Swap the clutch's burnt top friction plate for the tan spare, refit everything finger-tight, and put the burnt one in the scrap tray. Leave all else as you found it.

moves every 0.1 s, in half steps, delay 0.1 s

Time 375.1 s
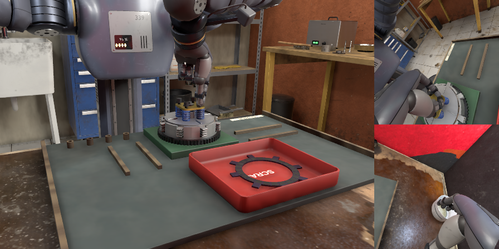C519 R416496376500600500501500400096t515488623i521606624m504606625r487607622l472604602e349487420 L510543414500600499485499401000t515463624i517442625m507455563r490457556l478458551e549484451

L500494500500392500500t500503500i499497500e551500532
L500496500500390500500t501502500
L500496500500390500500e568494555
L501498502501392502500m500500501e567484564
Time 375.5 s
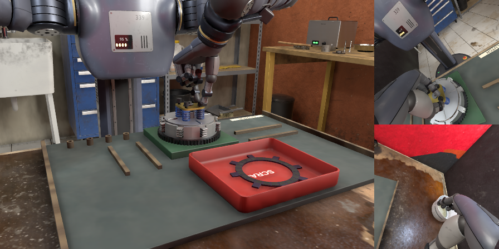C519 R416496376500600500501500400096t515488623i521606624m504606625r487607622l472604602e349487420 L510543414501600500562499422004t515466624i516439625m507455563r490457556l478458551e559485457

L501498502499392503500t500501500m500500502r500501502l500501501
L500498500498390501500t500502500m500501507r500502506l501502505e559476576
L500498500500392500500m500501504r500502504l500502504
L499500503498394501500m500501507r500502507l501501506e531452571
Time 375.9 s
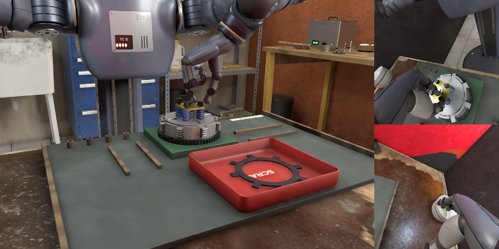C519 R417496376500600500501500400096t515488623i521606624m504606625r487607622l472604602e349487420 L510542414501600500599499483005t516467624i516439625m507456565r490458558l478459552e573480472

L499500503498398501500m500500505l500501504
L500498500498410501500m500500505r500501505l501501504e484412542
L498500501498424501500i500499500r500500502l500500502
L497500499500434500500m499500502e426384509
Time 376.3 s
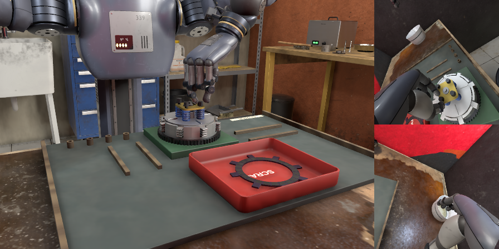C519 R417496376500600500501500400096t515488623i521606624m504606625r487607622l472604602e349488420 L510542414501600500579499561005t515468624i516439625m507456573r490460565l479461559e575466485

L500498500500440500500r500500501l500500501e399382498
L502498499500452500500e420418498
L501498502500464500500e459464499
L501500502500470500500e478482498
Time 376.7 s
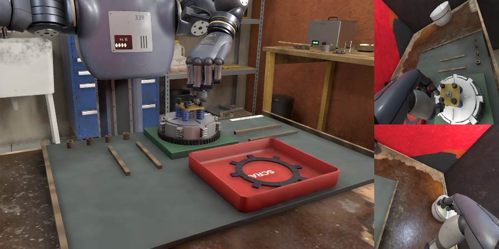C519 R416496376500600500501500400096t515488623i521606624m504606625r487607622l472604602e349487420 L510542414501600501549499587006t516468624i516438625m506456574r490460566l479461560e559444486

L502500499500470500500
L499500498500470500500e506506498
L497500499500472500500
L501500497498472501500e528526496
